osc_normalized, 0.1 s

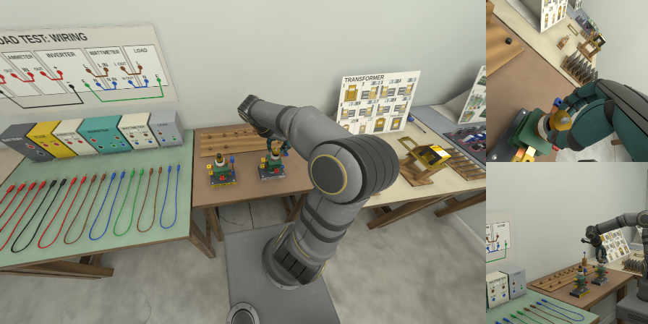R 408 -54 148, 0 1 -100, -17 -99 -1, 30, tips 14 18 104, 20 60 105, 5 61 105. Base. Head -10 52. Camera 14 145 613, 61 -11 -79, -17 -99 0

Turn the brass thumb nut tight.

[-0.001, 0.002, 0.003, -0.005, 0.002, 0.324, 0.09, 0.000, 0.000, 0.000, 0.000, 0.000, 0.000, 0.000, 0.000, 0.000, 0.000, 0.000, 0.000, 0.000, 0.000]
